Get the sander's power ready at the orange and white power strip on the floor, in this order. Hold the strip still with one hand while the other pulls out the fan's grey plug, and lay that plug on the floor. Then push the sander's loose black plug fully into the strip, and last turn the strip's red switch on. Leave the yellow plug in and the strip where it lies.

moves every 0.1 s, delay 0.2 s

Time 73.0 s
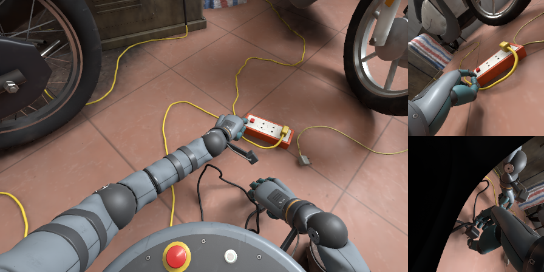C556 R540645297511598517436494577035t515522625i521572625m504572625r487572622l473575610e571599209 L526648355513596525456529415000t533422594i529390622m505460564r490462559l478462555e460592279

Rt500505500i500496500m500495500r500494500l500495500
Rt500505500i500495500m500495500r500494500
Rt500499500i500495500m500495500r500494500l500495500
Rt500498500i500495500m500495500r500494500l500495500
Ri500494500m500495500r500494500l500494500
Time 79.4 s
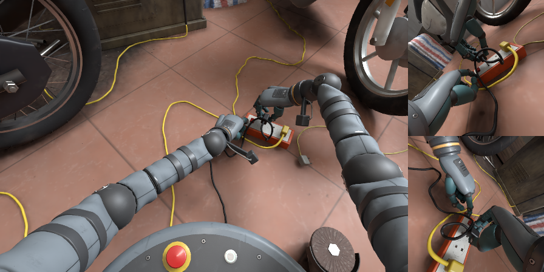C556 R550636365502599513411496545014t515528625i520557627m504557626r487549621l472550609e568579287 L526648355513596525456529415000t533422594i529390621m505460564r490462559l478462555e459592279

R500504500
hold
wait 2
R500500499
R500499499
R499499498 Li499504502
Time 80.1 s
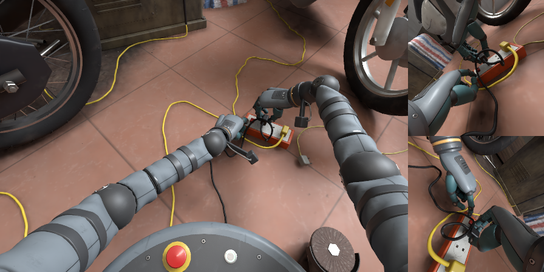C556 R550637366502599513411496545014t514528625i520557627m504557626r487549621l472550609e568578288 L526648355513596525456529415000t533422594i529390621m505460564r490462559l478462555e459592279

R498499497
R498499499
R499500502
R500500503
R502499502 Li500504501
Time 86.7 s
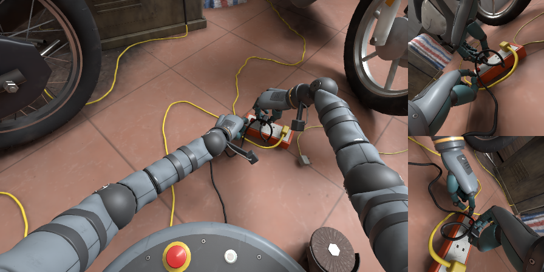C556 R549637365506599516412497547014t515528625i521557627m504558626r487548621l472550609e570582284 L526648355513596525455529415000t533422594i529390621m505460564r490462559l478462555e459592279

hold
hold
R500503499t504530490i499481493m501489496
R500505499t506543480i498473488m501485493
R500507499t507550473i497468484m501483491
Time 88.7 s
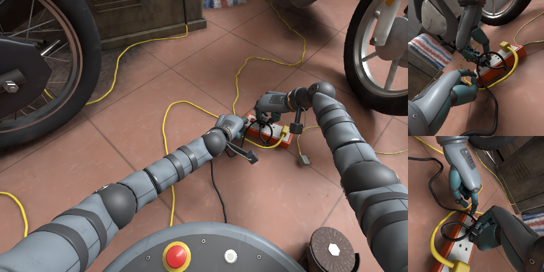C556 R550640365506599516412498548012t515531625i522558628m500557627r487547621l473549609e569582285 L526648355513596525456529415000t533422594i529390621m505460564r490462559l478462555e460592279

hold
Rm500478488 L498504499
Rt505550473i495467484m498481491
R499499499t503542480i496476489m498486492r500506501l498505501 Li500503502
R499499500t500517494i498494496m499500496r500512501l498515501
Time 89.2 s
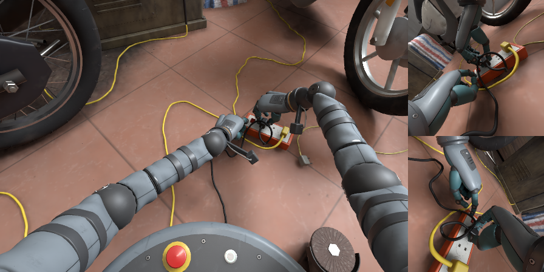C556 R550640365506599516412498548013t517530625i523558628m506558628r487547621l473549609e569582284 L526648355513596526455529415000t533422594i529391622m505460564r490462559l478462555e459592279

R499500500t498497499i499506497m499511498r500521501l499517501 Li500503501
R499500500t498493500i500511498m499511499l501516500 Li500503501
Rt498493500i499512498m499510499r500512499l502508499 Li500501500
Rt499495499i499509499m499504499l501506499 Li500502500
R500500500t500499499i499503500m500500499
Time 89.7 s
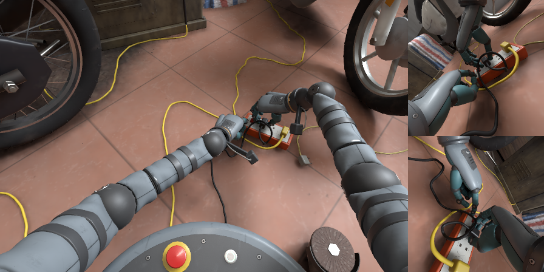C556 R550640365506599516412498547026t515526625i522565625m504568626r487567622l472568610e569582284 L526648355513596526456529415000t533422594i529390622m505460564r490462559l478462555e459592279

R500499499t500501500l500502500 L499502499
R500493497 L499493499i499504501
R501487494i500501501e505506492 L500484500
R503485493500500501500 L506484506499500501500i499502501
R504488493501500503500i500499500 L512490511i500498500e514484514
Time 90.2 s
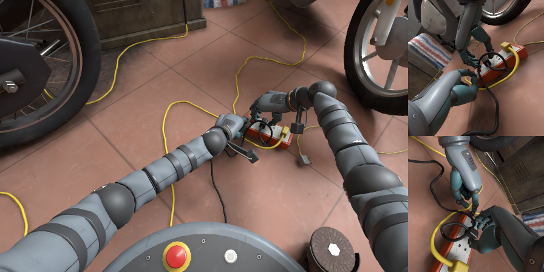C556 R550638364506599516412498547031t515524624i521570625m504570625r487570621l473572609e570582284 L525646354513596525456528415000t533422594i529392622m505460564r490462559l478462555e459592279

R507493494502500507500 L515496514i500497499e521480515
R511498494502499511500 L514501514e525481512
R511501494502499511500 L511506508e523487506
R509501496502499509500 L506509502e517494501
R505504497501499505500 L503509499e511497499
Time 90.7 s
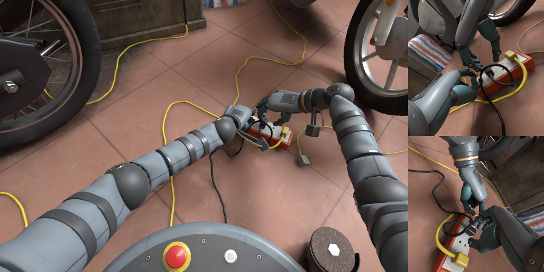C556 R554634360492598519413484546030t515524624i521570625m504569625r487570621l473572609e575585279 L532644361512596524455526415000t533422594i528390621m505460564r490462559l478462555e469583286

R502507498500500502500 L502507498e507498499
R500509499 L500503497e501500499
R501511499 L498501496e495502500
R501512499 L497501494t500500501e491503500
L497500493e489504501
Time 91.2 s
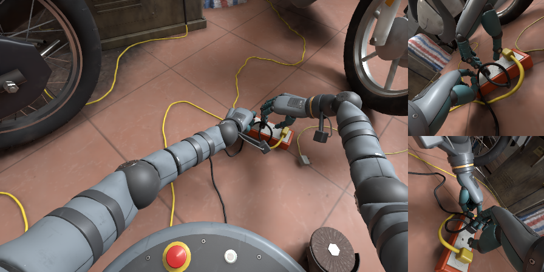C556 R555636360485597521414477545030t515524624i521569625m504569625r487570621l473572609e574585279 L533647360512596524455527415000t533422594i528390621m505460564r490462559l478462555e471582286

Ri499500501 L496501492e488504501
L496501492t500502502i501502501e488503501
L495501491e488503500
L496502491t500504504e489502500
Ri499501501 L497502494i501505502
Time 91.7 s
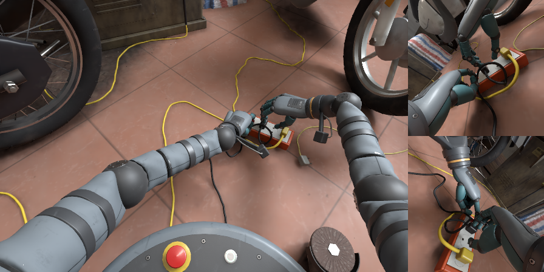C556 R555636361484597521414476545030t515524624i521569625m504569625r487570621l473572609e574584280 L532647357512596524456527414000t533420592i528386619m505460564r490462559l478462555e466584287

L498502497t500505506i501506503
Ri499501502 Lt500505506
R501510498 Lt500505507i500508503
L499502498t500505507i500509503
Ri499502501 L501498501t500505506i500509503
Ri499503500 L502493503
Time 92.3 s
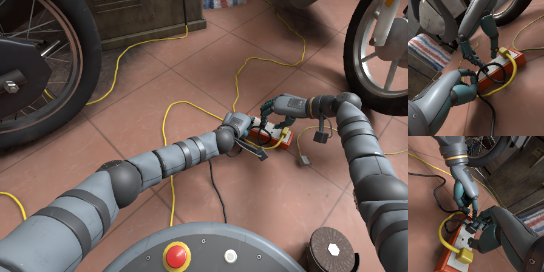C556 R555636361484596521414476545029t515524624i521568626m504569625r487570621l473572609e574584280 L531646356512596524456527414000t532421593i529386620m505460564r490462559l478462555e463584287

L501486501t500505505i500508503
R501509498 L498480498e486492508
R500502497 L493476493i499498499e477492508
R498494497t500502500i500499500m500498500r500498500l500498500 L488474486t500499498i499495498
R496492498503501495500t501507499i501496500m500499500 L481471476t500496496i500494498
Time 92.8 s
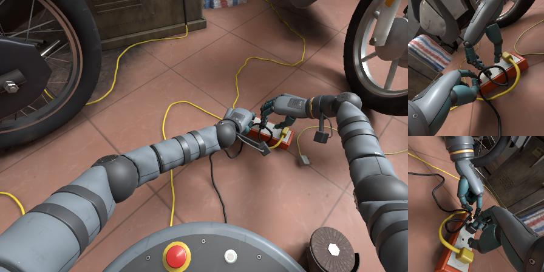C556 R555636360484597520414477545030t515524624i521569625m504569625r487570621l473572609e574585279 L531639356512596524456527414000t532426599i529396624m505460564r490462559l478462555e457581290

R496493500507502492500t502517496i500490498m500496499 L476470468t500496496
R495498500510502490500t502525492i500486496m500494498 L473471465
R493499500512502489500t499495501i500502500m500499500 L474472466e463494495
R492500499513503489500m500502501 L479477473
R492500500513503489500 L485484480
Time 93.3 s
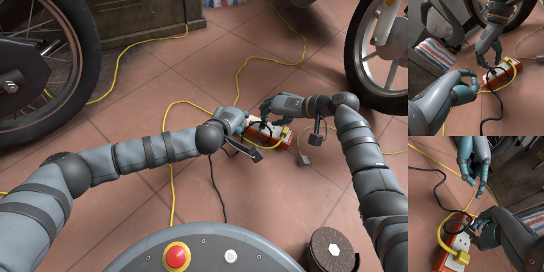C556 R554634360495596529413482545008t516540621i520561624m504566624r487568621l473570609e576589273 L521626342512596524455527415000t532423595i529390622m505460564r490462559l478462555e440580288

R493500500513502489500 L492492489
R493501500513502489500 L497497497
R494502500510502491500
R496502500507501494500
R498506501504501497500 L500500500
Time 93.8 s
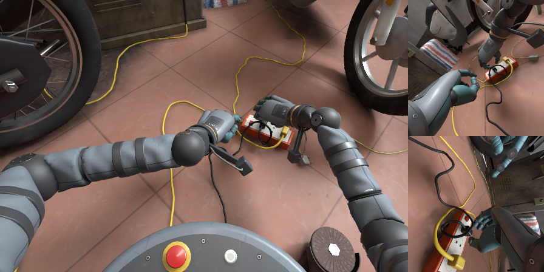C556 R550634361518583552412490546026t515527624i521567625m504567625r487568621l473570609e576596262 L514618333512596524455527415000t532422595i529390622m505460564r490462559l478462555e430578287

R498512501
R499515500
R500514500
R500509500
hold
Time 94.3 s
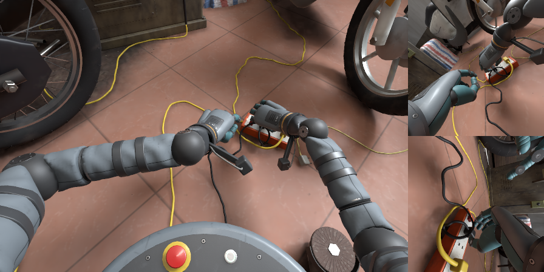C556 R549638362522580556412491547026t515526624i521567625m504567625r487568621l473570609e574597261 L514618333512596524455527415000t532422595i529390622m505460564r490462559l478462555e431578287

hold
Rt500503500i501498500m500498500r500498500l500497500
Rt500506500i501496500m500495500r500496500l500495500
Ri500496500r500496500l500495500
Rt500505500i500495500m500495500r500496500l500495500
Rt501500500i500495500m500501500r500496500l500495500
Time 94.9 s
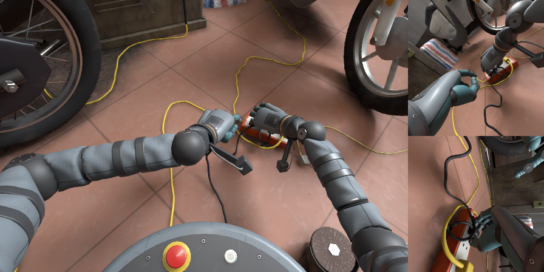C556 R549640362522580556412491547020t515530624i521566625m504565625r487565621l472567609e574597262 L514618333512596524455527415000t532422595i529390622m505460564r490462559l478462555e431578287

Ri500494500m500501500r500496500l500495500
Ri500493500r500496500l500495500
Ri500492500r500496500l500495500
Rt500507498i500494498m500498499r500496500l500499500
R500500499t502521493i499487495m500494498l500499500
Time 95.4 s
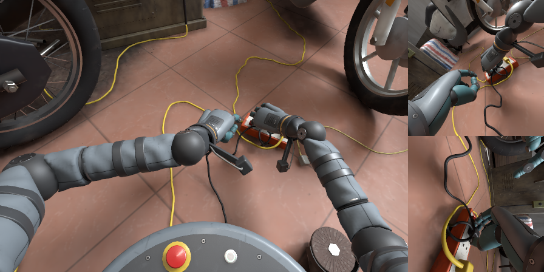C556 R549640362522580556412491547019t515529625i521563626m504565626r487560621l472560609e574597262 L514618333512596524455527415000t532422595i529390622m505460564r490462559l478462555e431578287

Rt504533486i499480491m500490496r500498500
Rt504535484i499478491m501490496
hold
Rt504533485
hold
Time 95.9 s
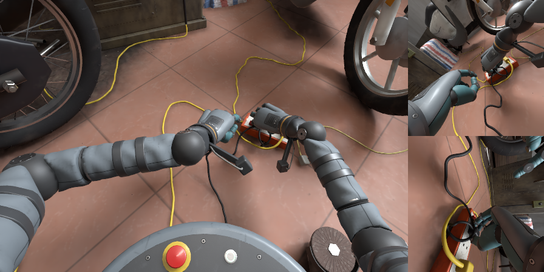C556 R550640362522580556412491547014t515533624i522562626m505563625r487556621l472557609e574597261 L514618333512596524455527415000t532422595i529390622m505460564r490462559l478462555e431578287

Rt504533485m500490496r500499500
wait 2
R503499507500498499500
R506499514500496499500
R509499518500496499500
R510499518500497499500
R509499518500497499500
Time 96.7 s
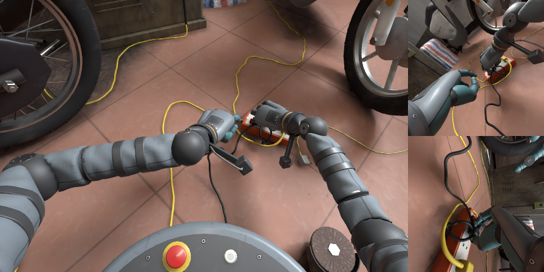C556 R551640365520580556411492544014t515533624i522562626m504563625r487555621l472557609e574596265 L514618333512596524455527415000t532422595i529390622m505460564r490462559l478462555e431578287

R509499518500496499500
R509499518500496499500
R509499518500497499500
R508499517500497499500
R507499515500497499500
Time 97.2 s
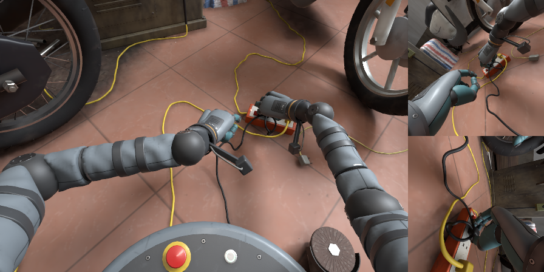C556 R556640375517580557408493538014t515533624i522561626m504563625r487555621l472557609e572589276 L514618333512596524455527415000t532422595i529390622m505460564r490462559l478462555e431578287

R504499509t503525490i498485494m500493497r500503501l500503500
Rt501507498i499496498m500499500r500509501l500508500
R500499500t500495500i499505499m500503500r500510500l500510500
R500499500500500500500t500493500i499506499m500504500r500510500l500509500
Rt500493500l500506500
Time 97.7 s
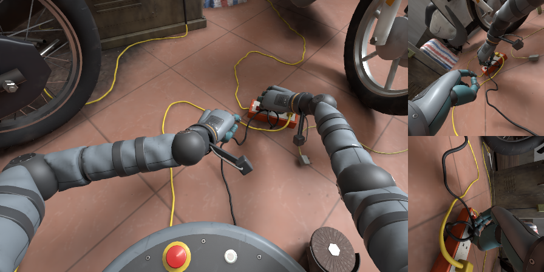C556 R558640380516580558406494534017t515532624i522563626m504565625r487562622l472564609e567583285 L514618333512596524455527415000t532422595i529390622m505460564r490462559l478462555e431578286

R500499499t500495501i499504500r500503500
Rt500499500
hold
Rt500501500
hold
Ri500499500
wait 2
Ri501499500
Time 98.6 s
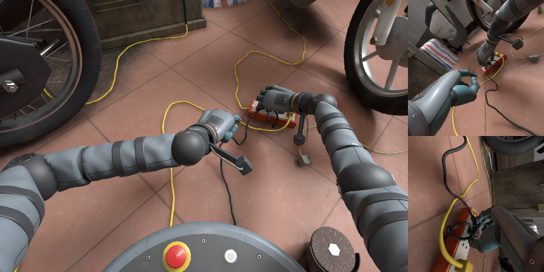C556 R558640380515580557406493534027t515526624i520568625m504568625r487568622l472570609e567582285 L514618333512596524455527415000t532422595i529390622m505460564r490462559l478462555e430578286

Ri501499501
Ri501498501
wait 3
R500487499i500500499
R500475498t500498500i500502499m500502500r500503500l500502500
R502470497500500501500t500492500i500509499m500508500r500508500l500508500
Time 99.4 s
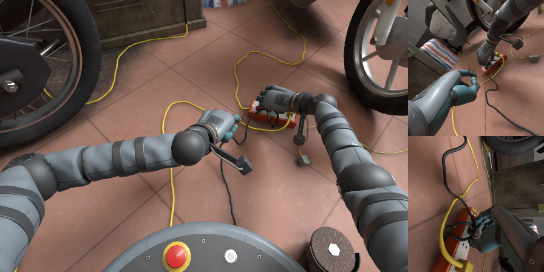C556 R558638380515580557406493534026t515526624i521567626m504568625r487568622l472570609e569583284 L514618333512596524455527415000t532422595i529390622m505460564r490462559l478462555e431578286

R505471495498499502500t500487500i500514500m500513500r500513500l501511500
R513471490495498506500t500488500i500513500m500512500r500512500l500512500
R521469485491497511500
R525468482490496513500
R525469481490496513500
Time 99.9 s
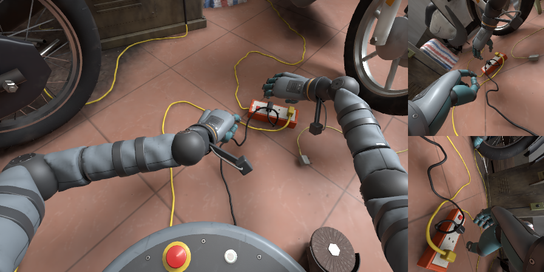C556 R562624376509584553406489533052t515514624i522580625m504581625r487581622l472582609e576581281 L514618333512596524455527415000t532422595i529390622m505460564r490462559l478462555e431578286

R521475484492497511500
R515481489494498508500
R507490494
R502496498
hold
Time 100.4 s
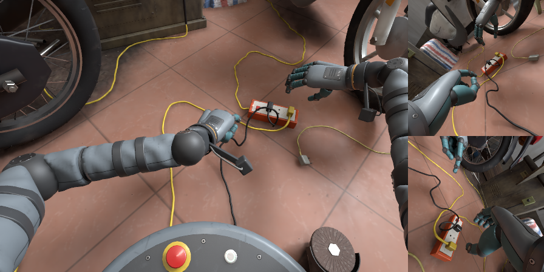C556 R572611368489591540408475530055t515512624i522582625m504582625r487582622l472584609e584572282 L514618333512596524455527415000t532422595i529390622m505460564r490462559l478462555e430578286

hold
R500499500500500500500
hold
hold
R499500499
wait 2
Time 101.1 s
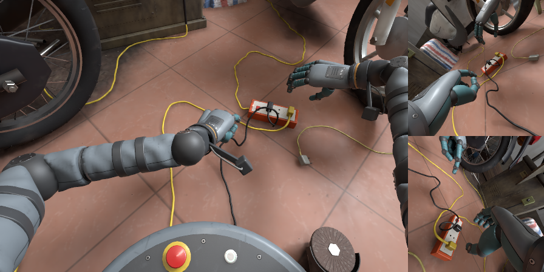C556 R572611368489591540408475530055t515512624i522582625m504582625r487582622l472584609e584572283 L514618333512596524455527415000t532422595i529390622m505460564r490462559l478462555e430578286

hold
hold
hold
hold
hold
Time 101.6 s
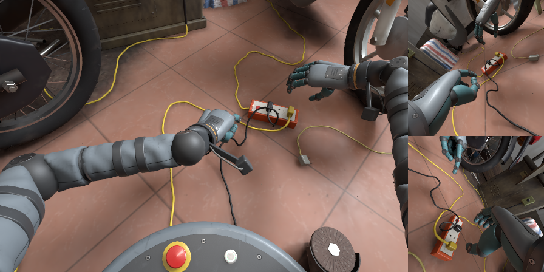C556 R572611368489591540408475530055t515512624i522582625m504582625r487582622l472584609e584572282 L514618333512596524455527415000t532422595i529390622m505460564r490462559l478462555e430578286

hold
hold
hold
hold
hold
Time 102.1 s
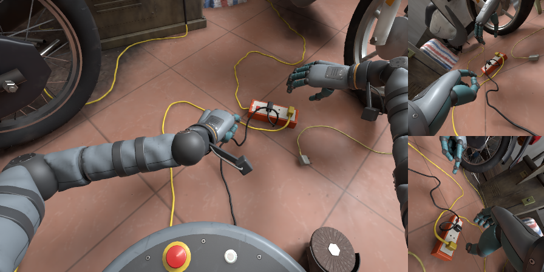C556 R572611368489591540408475530055t515512624i522582625m504582625r487582622l472584609e584572282 L514618333512596524455527415000t532422595i529390622m505460564r490462559l478462555e430578286

done
